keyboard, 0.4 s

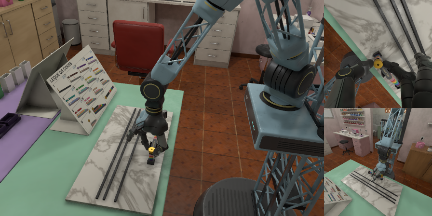R -4 691 743, -1 100 -1, -70 0 71, 22, tips 0 -24 176, 30 104 172, 0 22 178, -30 104 171. Camera 778, 3 56 83, 100 -5 0

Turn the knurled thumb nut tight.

> r1 i1 q42 z7 thumb 0 -3 0 middle 0 4 0
